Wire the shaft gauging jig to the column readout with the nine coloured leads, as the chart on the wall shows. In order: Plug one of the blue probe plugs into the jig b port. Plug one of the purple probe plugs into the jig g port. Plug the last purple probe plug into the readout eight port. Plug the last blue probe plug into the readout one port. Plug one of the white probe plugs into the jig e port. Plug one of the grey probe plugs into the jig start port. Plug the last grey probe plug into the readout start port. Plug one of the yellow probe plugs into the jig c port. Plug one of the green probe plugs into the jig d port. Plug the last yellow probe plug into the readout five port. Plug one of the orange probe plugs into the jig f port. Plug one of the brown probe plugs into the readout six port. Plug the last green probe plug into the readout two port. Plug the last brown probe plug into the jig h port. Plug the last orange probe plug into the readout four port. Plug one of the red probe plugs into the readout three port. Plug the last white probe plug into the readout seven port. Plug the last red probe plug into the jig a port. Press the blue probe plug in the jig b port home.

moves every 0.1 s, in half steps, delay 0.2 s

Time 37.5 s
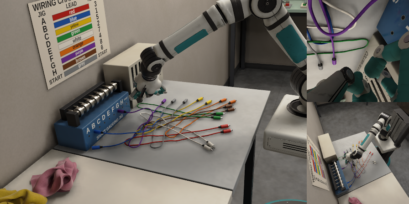C526 R478645567486581557481441578035t500528600i526492608m515520646r486519647l474491608e581552529

R540524553493558500500
R535532550492552501500
R532538544493546502500
R524540531494530501500
R515538517496512502500
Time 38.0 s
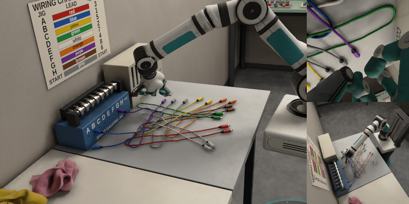C526 R490653582517585549529448580035t500528600i526492608m515520646r486519647l474491608e571560538

R508524506
R504508501
hold
R502498501
hold
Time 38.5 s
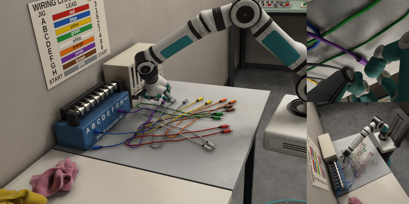C526 R493661585521586546537450578035t500528600i526492608m515520646r486519647l474491608e570562539

hold
R502510501
R502520501
R502522501
R503516500
R503508500
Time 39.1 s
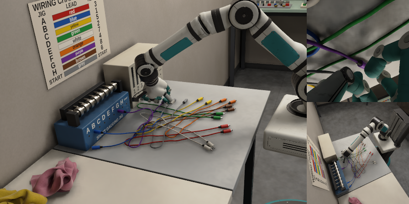C526 R493664586521586546537450578035t500528600i526492608m515520646r486519647l474491608e569562539

hold
hold
hold
Rm495494500r505494500
Rm490487492r510487492
Rm490487492r510486491
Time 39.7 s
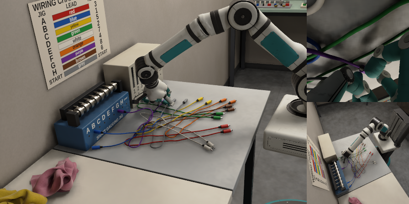C526 R493665585521586546537450578035t500528600i526492608m515520647r486519647l474491608e568563540

Rm490487491r510487491
Rm487490490r513490490
Rm484492490r516493489
Rm483495490r518496490
Rm483497491
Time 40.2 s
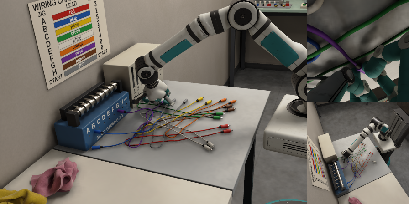C526 R493665585521586546537450578019t500528600i526492608m511507642r489506642l474491608e568563540

Rr518499492
hold
hold
R505480504501500498500
R509462512504502498500
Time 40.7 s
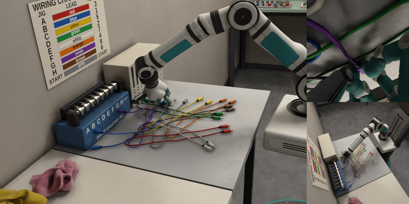C526 R493665585521586546537450578018t500528600i526492608m511506641r489504640l474491608e568563540

R520452530507506498500
R529454547511510496500
R534460561512510494500
R537470566510508493500
R541478569509506494500
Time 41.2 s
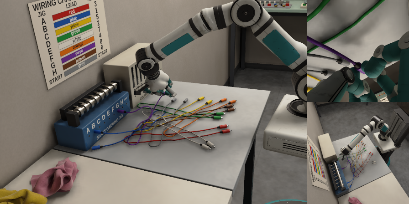C526 R498655595527582550539443572018t500528600i526492608m511506640r489504640l474491608e572560542

R543484568508506496500
R542486570507504498500
R542488570504500498500
R545492570504500498500
R544494571504500498500
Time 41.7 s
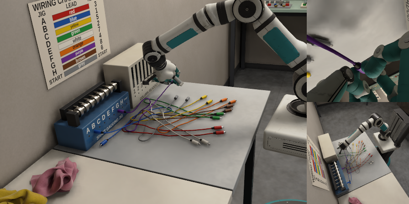C526 R509650614532578554540437567018t500528600i526492608m511506640r489504640l474491608e576558547

R542496570
R541498569503500500500
R540502563504500498500
R535504557
R527502543
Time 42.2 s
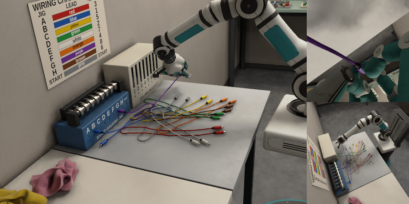C526 R520650632533576556539435565018t500528600i526492608m511506640r489504640l474491608e580557554

R520500530500498500500
R509498512496488502500
R502494501491478506500
R496492495487464507500
R492492491485450506500
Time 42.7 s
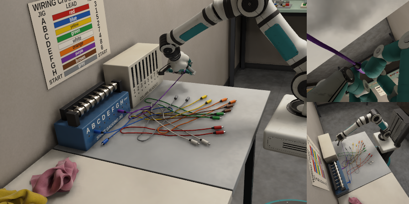C526 R524651639529577556535436569018t500528600i526492608m511506640r489504640l474491608e582557556

R490494490485444503500
R489496491486444502500
R486496495489444501500
R486496495490442500500
R486498495491442498500
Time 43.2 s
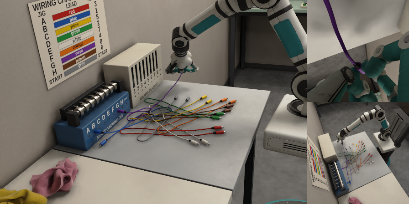C526 R519650636498585552495448585018t500528600i526492608m511506640r489504640l474491608e594549552

R484498495493442500500
R484500498496444499500
R483498499498444499500
R483500499500446500500
R482500501500448503500
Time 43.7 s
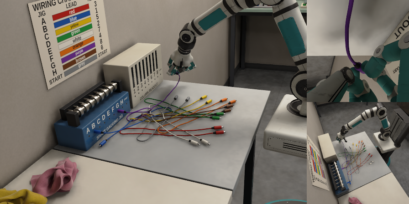C526 R514650635476588541455453576018t500528600i526492608m511506640r489504640l474491608e599547552

R482502501500448503500
R480504503503448502500
R478506503502450504500
R475510506502452507500
R473512509502460507500
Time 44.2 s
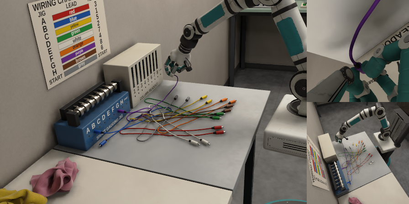C526 R507651635457587524424451542018t500528600i526492608m511506640r489504640l474491608e598549557

R476516509504478505500
R481512505
R490504500
R501500498499500502500
hold
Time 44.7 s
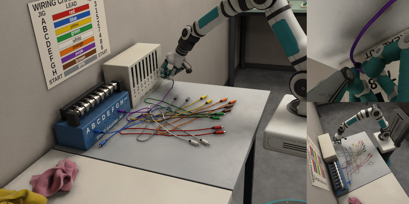C526 R501655637450585517419447526018t500528600i526492608m511506640r489504640l474491608e595553562

R503498500
hold
hold
R500498500
hold
R501498498
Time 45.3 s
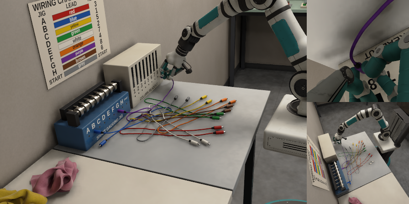C526 R501655637450585517419447527018t500528600i526492608m511506640r489504640l474491608e595553562

R501498498
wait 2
R499498502500498500500
R496498505
R496500505
R495498504
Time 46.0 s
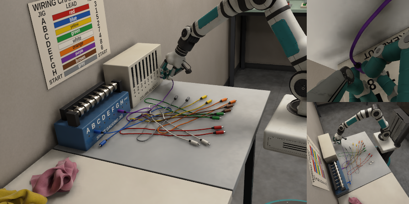C526 R500655637450585516419447526018t500528600i526492608m511506640r489504640l474491608e594553563

R495496504
R495498504
R496498502500506503500
R494496501502514504500
R494496501504518505500
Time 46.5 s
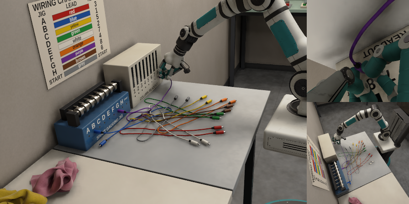C526 R498655638450585516419447526018t500528600i526492608m511506640r490504640l474491608e593554563

R493496502504518505500
R495496504502512507500
R495496504
hold
hold
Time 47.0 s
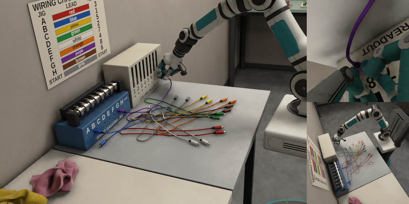C526 R497655638449582524426443536017t500528600i526492608m512503639r490502639l474491608e593553562

hold
R498496506494502508500
R496496509486502515500
R491496511484500518500
R490496510487500517500
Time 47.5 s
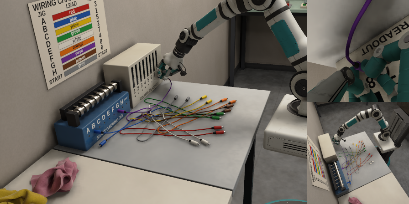C526 R497655638446581522428442538017t500528600i526492608m512502638r491501638l474491608e593554563

R490496507506500509500
R489496504525500497500
R489496501536502490500
R489496501536502490500
R489496501532500491500
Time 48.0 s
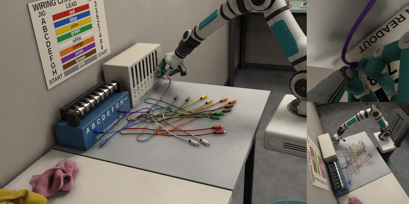C526 R495655639442578525431437535017t500528600i526492608m512498636r490499636l474491608e593553562

R489496504525500494500
R491498506507500500500
R492496507491500506500
R491496508483500509500
R491498508481500511500
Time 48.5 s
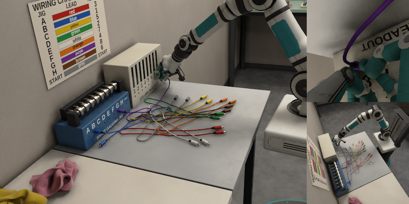C526 R494655640447575539427436524017t500528600i526492608m512498636r490498636l474491608e592552559

R491496508484500511500
R490496507
R496496505498500503500
R511498496m482507498
R518498493
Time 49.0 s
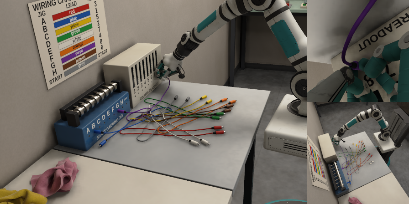C526 R494655640441576529432435533017t500528600i526492608m513497635r491497635l474491608e593554562

R514496495m482503494r517502494
hold
hold
Rm491501497r506502498
Rm502508500r497507500
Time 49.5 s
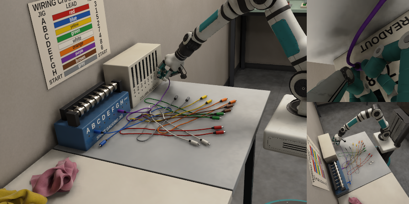C526 R496655639441576529432434533018t500528600i526492608m513503639r491504640l474491608e594552561

Rm501509500r498508500
Rm499510500r499509500
Rm501509499r496508500
Rm505510503r493510504
Rm504506505r495507505
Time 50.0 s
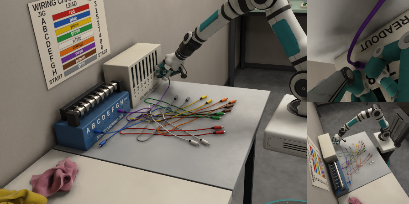C526 R496654639441575529432434533026t500528600i526492608m513513639r489513639l474491608e595552561

Rm499501503r500502504
Rm495498502r503501503
Rm493497501r505500502
Rm494497501r505502502
Rm501502503r502505503
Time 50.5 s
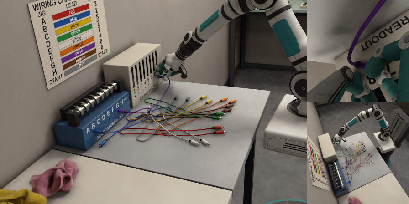C526 R496654639441575529432434533030t500528600i526492608m512516643r487516644l474491608e595552561

Rm505506505r498509504
R503500500m511510505r493511504
R507490498r491511503
R510476497m509507501r490507501
R512462494m505506499r490505500
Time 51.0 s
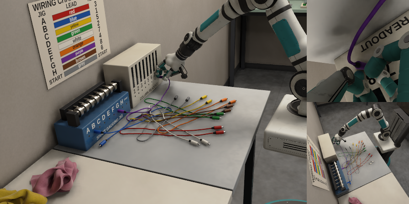C526 R497654638441575529432434533037t500528600i526492608m518520647r486521647l474491608e595552560

R512460494m501504498r494501498
R510474497m495497498r502497498
Rm493495499r507495499
R503498500m494495500r507496501
Rr505497501
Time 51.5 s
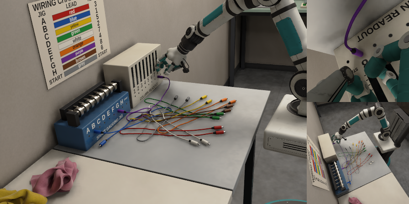C526 R499647638441575529432434533042t500528600i526492608m519523646r480523646l474491608e599549557

Rm498498501
Rr502499500
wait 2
R512482481498498499500
R520466457500496497500
R515462424498492496500
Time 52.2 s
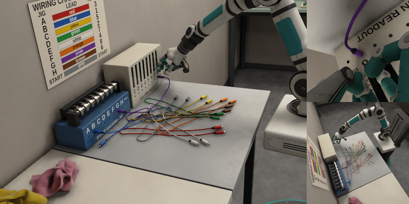C526 R499647637441576528432435533035t500528600i526492608m515520647r486520647l474491608e600548556

R505472395496488495500
R492482386496486495500
R485486385498486496500
R476492386498486496500
R468494387498486496500
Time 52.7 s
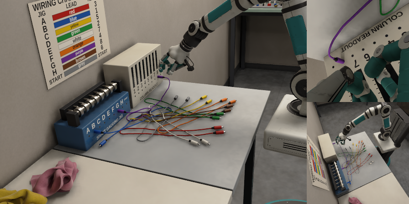C526 R500639612442578522427438527035t500528600i526492608m515520647r486520647l474491608e608542543

R464496389498486496500
R461498390498486496500
R457502392498486496500
R450504394498488496500
R446508396498488496500
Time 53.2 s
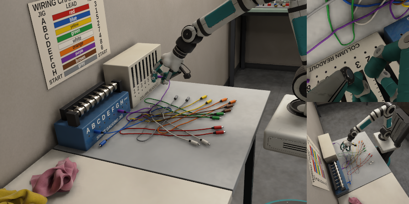C526 R490639582443581514421441518035t500528600i526492608m515520647r486520647l474491608e608541536

R445510397498486496500
R443512401498486496500
R439514405498488496500
R435518407498488496500
R431522409500488497500
